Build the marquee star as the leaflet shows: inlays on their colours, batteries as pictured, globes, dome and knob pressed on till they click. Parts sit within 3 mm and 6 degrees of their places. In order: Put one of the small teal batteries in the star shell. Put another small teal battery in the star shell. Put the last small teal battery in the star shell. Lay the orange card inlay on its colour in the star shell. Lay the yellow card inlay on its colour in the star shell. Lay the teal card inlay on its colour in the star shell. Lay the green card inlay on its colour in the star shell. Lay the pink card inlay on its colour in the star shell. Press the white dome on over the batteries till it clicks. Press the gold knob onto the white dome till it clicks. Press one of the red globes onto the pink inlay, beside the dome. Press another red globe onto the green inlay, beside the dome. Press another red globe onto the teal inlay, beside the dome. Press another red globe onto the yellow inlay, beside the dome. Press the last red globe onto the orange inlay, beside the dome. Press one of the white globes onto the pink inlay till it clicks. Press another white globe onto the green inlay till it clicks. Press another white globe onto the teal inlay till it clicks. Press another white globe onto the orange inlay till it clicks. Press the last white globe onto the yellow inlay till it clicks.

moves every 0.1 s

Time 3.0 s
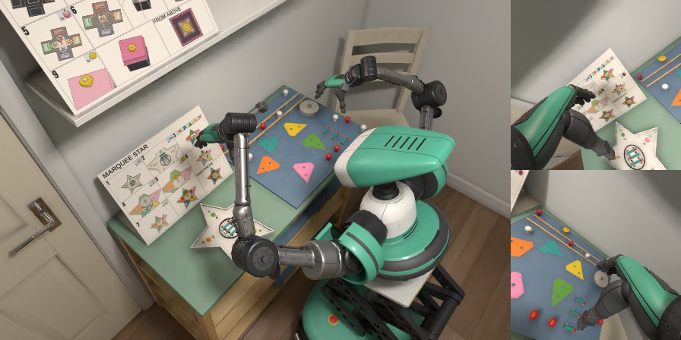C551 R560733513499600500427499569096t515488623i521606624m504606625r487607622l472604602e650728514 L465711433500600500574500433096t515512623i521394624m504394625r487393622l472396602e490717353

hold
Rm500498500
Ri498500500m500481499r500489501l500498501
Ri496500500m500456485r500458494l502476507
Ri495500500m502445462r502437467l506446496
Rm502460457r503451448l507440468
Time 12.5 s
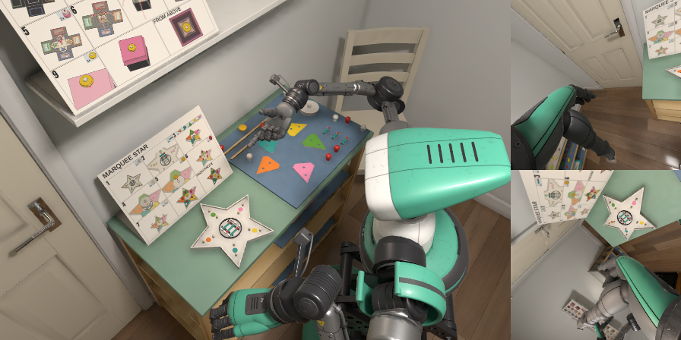C551 R491692440441462428469592477072t515488623i515606624m506544574r490540566l479539560e604715502 L487684304500600500600500493096t515512623i521394624m504394625r487393622l472396602e540701258

R491494546437525470500
R492502554435524470500
R495511560432525471500e530498495
R500520564431526473500e530501493
R506528565430526476500
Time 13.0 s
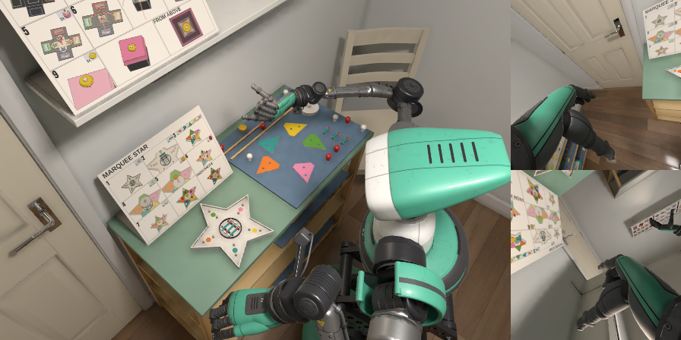C551 R487697476406479527470512405072t515488623i515606624m506544574r490540566l479539560e620714500 L487684304500600500600500493096t515512623i521394624m504394625r487393622l472396602e541701258

R513537564430527479500
R520545562430529482500
R528550557431532486500e527495487
R536552552433535489500e527493486
R544553547435538492500e525494485
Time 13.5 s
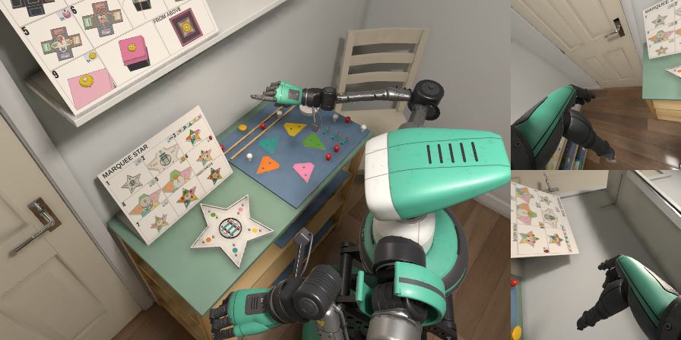C551 R500723506432553551428439468072t515488623i515606624m506544574r490540566l479539560e635712493 L487684304500600500600500493096t515512623i521394624m504394625r487393622l472396602e540701258

R551551541438541495500e525494484
R556547534444543497500e523495483
R557539528455543496500e519497485
R555529523469539494500e516499487
R551519519480534492500e511499490
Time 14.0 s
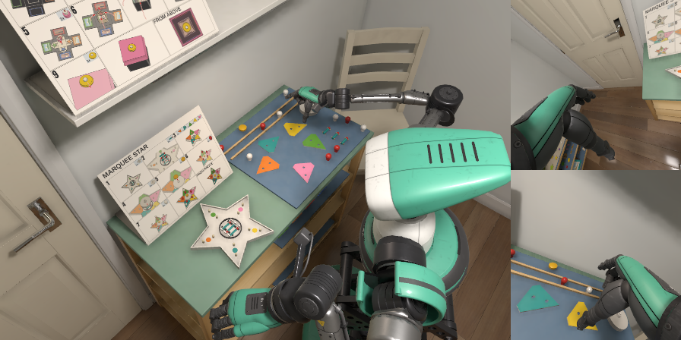C551 R534749523466592518449466579072t515488623i515606624m506544574r490540566l479539560e647710484 L487684304500600500600500493096t515512623i521394624m504394625r487393622l472396602e541701258

R549514515486530490500e508500493
R546510511489527490500e507500494
R544508507490525491500e507499494
R542507503491523492500e505500494
R538505500493520492500e505500495
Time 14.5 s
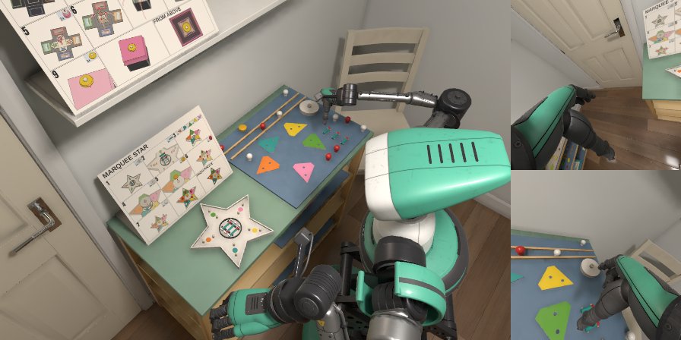C551 R557754527485598510486488598072t515488623i515606624m506544574r490540566l479539560e652710480 L488684304500600500600500493096t515512623i521394624m504394625r487393622l472396602e540701258

R534504498494518492500e504500496
R530502497494515493500e503500497
R525502497495513494500e501500498
R520500497497511495500e502499498
R516500497497508496500e501500498
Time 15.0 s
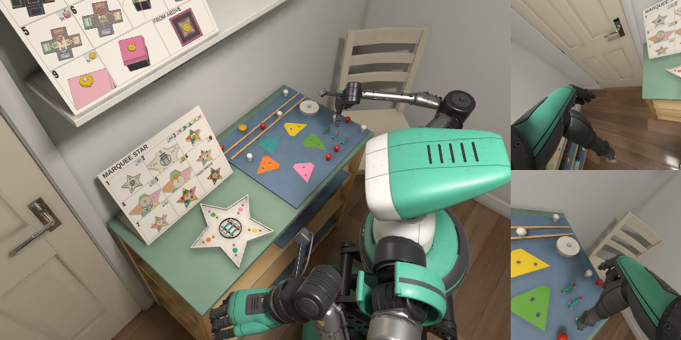C551 R573756524497600502514498599072t515488623i515606624m506544574r490540566l479539560e654710477 L488684304500600500600500493096t515512623i521394624m504394625r487393622l472396602e540701258

R511499497498505497500e501500499
R507499499499503498500
hold
R501500500
hold
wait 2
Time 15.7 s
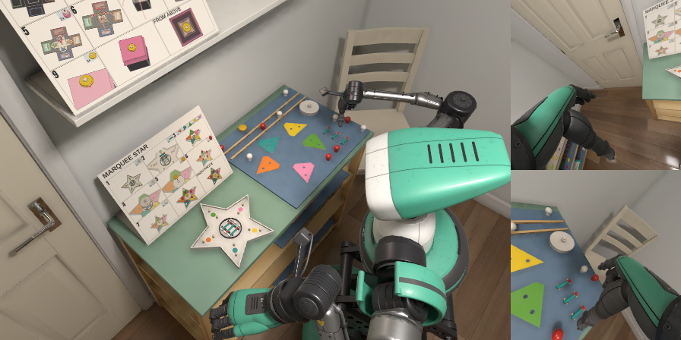C551 R576756523500600500519500598072t515488623i515606624m506544574r490540566l479539560e655710477 L487684304500600500600500493096t515512623i521394624m504394625r487393622l472396602e541701258

hold
R500501500500504500500t500504501i500497501
R500504500500509500500t500509502i500491502
R500513500500516500500t500511501i500489501
R500522500500523499500t500513500i500488500
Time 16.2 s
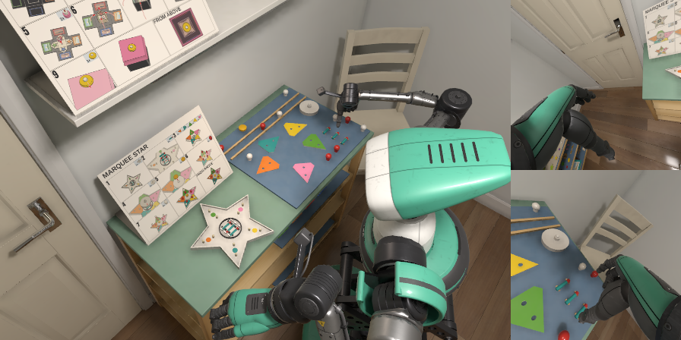C551 R576759523499600500532500595059t515496625i515596626m506544574r490540566l479539560e652710480 L488684304500600500600500493096t515512623i521394624m504394625r487393622l472396602e541701258

R500530500500526499500t500510500i500489500
R500532500500526500500t500511500i500489500
R500526500500520500500t500506500i500494500
R500516500500512500500t500504500i500497500
R500507500500505500500t500502500i500496500
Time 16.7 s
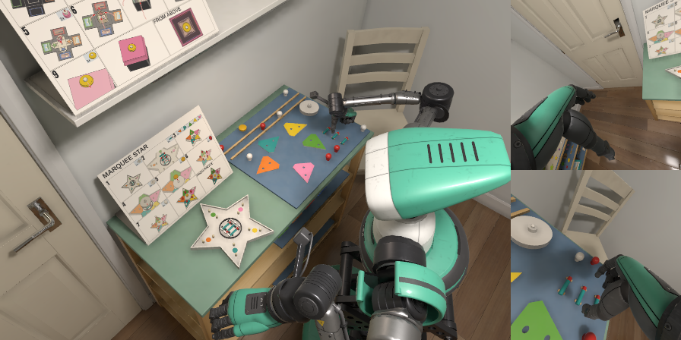C551 R576773523500600500566500575038t515510625i515583625m506544574r490540566l479539560e642710488 L487684304500600500600500493096t515512623i521394624m504394625r487393622l472396602e541701258

Rt500509499i500489499m500500498r500501498l500500498e498504501
Rt499500500i500499500m500500501r500501500l501500500
Rt500499500i500504500m500500501
Rr500500501l500500501
hold
